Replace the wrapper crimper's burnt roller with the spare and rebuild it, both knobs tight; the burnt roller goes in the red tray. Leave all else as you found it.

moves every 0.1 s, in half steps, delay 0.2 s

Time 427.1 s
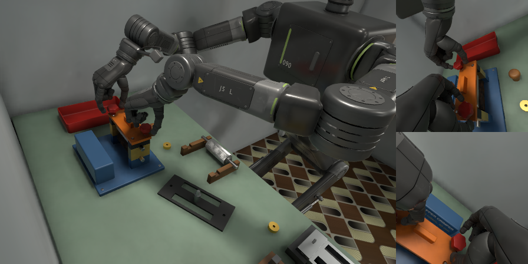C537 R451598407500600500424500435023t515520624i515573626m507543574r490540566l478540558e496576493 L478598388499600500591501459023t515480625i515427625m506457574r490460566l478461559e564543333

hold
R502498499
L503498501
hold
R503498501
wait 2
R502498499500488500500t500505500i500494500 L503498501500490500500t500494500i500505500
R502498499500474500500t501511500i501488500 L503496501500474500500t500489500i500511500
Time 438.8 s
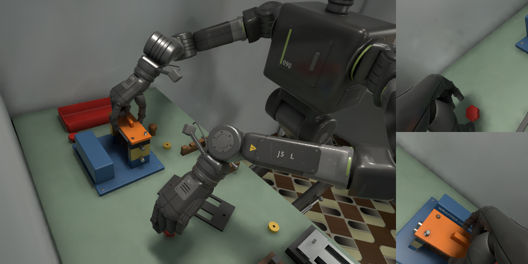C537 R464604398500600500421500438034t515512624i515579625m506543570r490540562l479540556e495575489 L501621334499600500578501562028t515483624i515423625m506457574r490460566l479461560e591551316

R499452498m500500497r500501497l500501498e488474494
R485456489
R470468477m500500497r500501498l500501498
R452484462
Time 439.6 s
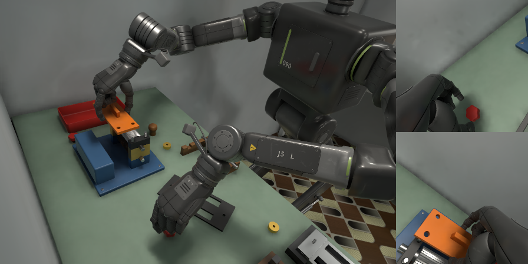C537 R455593391501600500422500438034t515512624i516579625m506543564r490541557l478541551e493567480 L502621334499600500578501562028t515483624i515423625m506457574r490460566l479461560e591551316

R467558477m500501500r499501499
R482556488
R492546496
R500538500
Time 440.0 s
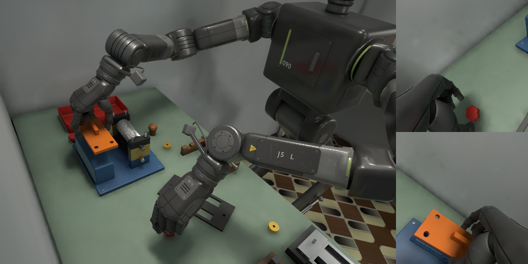C537 R445603382501600500422501438035t515512624i516579625m506545563r490542556l478542551e495568469 L502621334499600500578501562028t515483624i515423625m506457574r490460566l479461560e591551316

R501530502
R501516502
R501508502
hold
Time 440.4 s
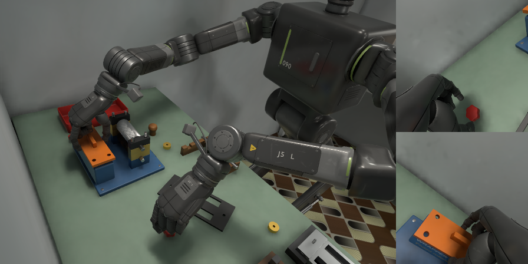C537 R444612381500600500422500438035t515512624i516579625m506545563r490543556l478542551e497571468 L502621334499600500578501562028t515483624i515423625m506457574r490460566l479461560e591551316

hold
hold
Rt501512499i500489499 L501480504t500505500i500495500
R501494502t499500500i500499500 L498458511t500511500i500489500
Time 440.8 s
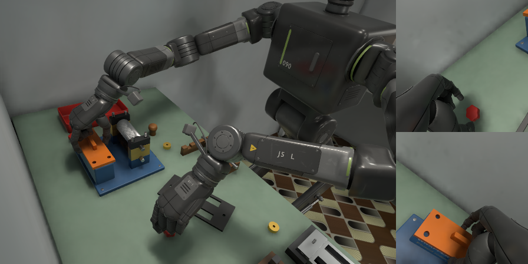C537 R444614381500600500421500438035t515512624i516579625m506545563r490543556l478542551e497572468 L502621334499600500578501562028t515483624i515423625m506457574r490460566l479461560e591551316

Rt500499500i500501500 L488438528t500512500i500488500
R501492502t500498500i500501500 L478430546501500502500
R502486503t500499500i500502500 L466434567e451470521
R502476503t500498500i500502500e494484502 L460444579503500501500e439474532
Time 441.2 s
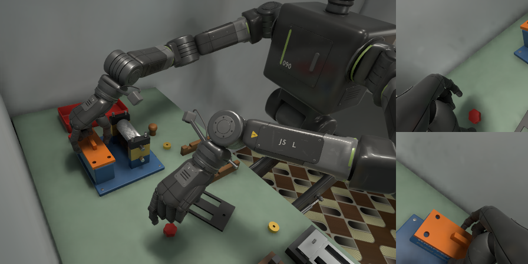C537 R444613381500600500421500438038t515510624i515581625m506545563r490543556l478542551e497572468 L500612337499600500578501562044t514493624i515412626m506456574r490460566l479461560e590548316

R499458506t500493500i500509500m500499504r500500503l500498503 L454456588504500502500e432482539
R496440512t500494500i500507500m500500506r500499503l500499503 L453468591e431492545
R491426526m500500506r500498507l501498506 L452478596502500503500e429496552
R483424543t500499500m500500506r500499504l501499503 L452484596502500503500e429500559
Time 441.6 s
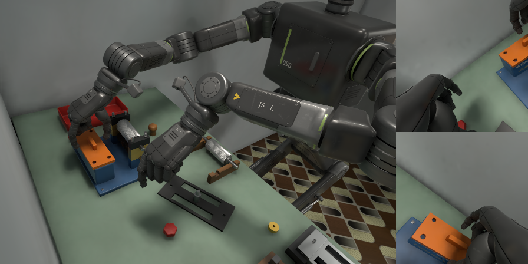C537 R443607382500600500421500438045t515506624i515587626m506544565r490542557l478541552e496569468 L491602353497600503578500562047t515496624i515411625m506456574r490460566l479461560e579543321

R473434560m500499505 L451488594504500502500e434502560
R468454573m500499504r500500502l500500502 L453496593504500502500e438508565
R465474580 L455508587502500503500e443514566
R467486576r500500502 L462518575502500503500e453518562
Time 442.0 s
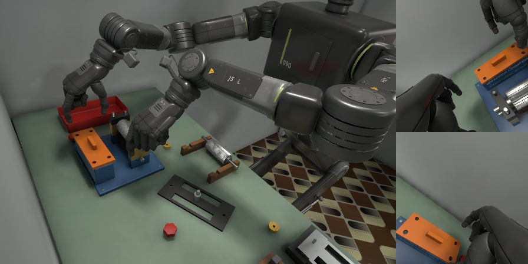C537 R439594391500600500421500438048t515503624i515589626m506544573r490541562l478540556e493563474 L481599373496600505578500562047t515496624i515411625m506456574r490460566l479461560e565543333

R473498563r500500502l501500502 L477536547e472524541
R482500544 L492540517e488524521
R490500521 L502528499
R499500506r500499501l500499501
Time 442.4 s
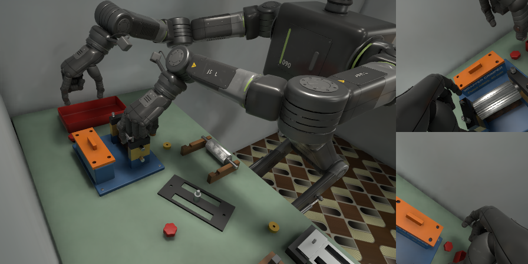C537 R432592406500600500422500438048t515503624i515589626m506544574r490541565l478540559e491563485 L474605386495600506578500562047t515496624i515411625m506456574r490460566l479461560e555546345

L503498498
hold
hold
hold
hold
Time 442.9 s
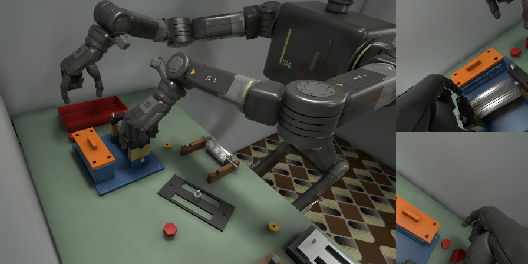C537 R431592407500600500422500438048t515503624i515589626m506544574r490540566l478539560e491563487 L474607386495600506578500562047t515496624i515411625m506456574r490460566l479461560e555548345

R505496497 L503498498
hold
hold
R503498501
hold
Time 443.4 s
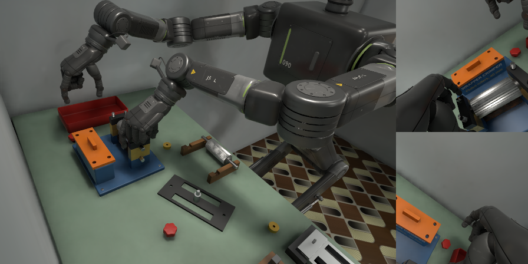C537 R432592407500600500421500438048t515503624i515589626m506544574r490540566l478539560e491563487 L474608386495600506578500562047t515496624i515411625m506456574r490460566l479461560e555548345

hold
L503496501t500494500i500505500
L504496502t500488500i500511500
Lt500488500i500511500
Lt500489500i500512500
Lt501499500i501503500
Lt501492499i502509499m500500498r500500498l500499498
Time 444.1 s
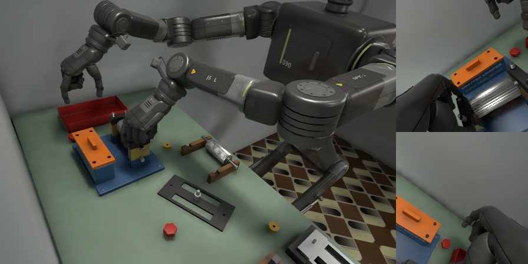C537 R432592407500600500421500438048t515503624i515589626m506544574r490540566l478539560e491563487 L474607386495600506578500562036t515488624i514418626m506456574r490460566l479461560e555548345

Lt501485498i502515498m500500497r500500497l501500497
L504496499t501483498i502517498m500500497l501499497
L504484499t501481497i501519497m500500497r500500497l501499497
L502470499m500500497r500500497
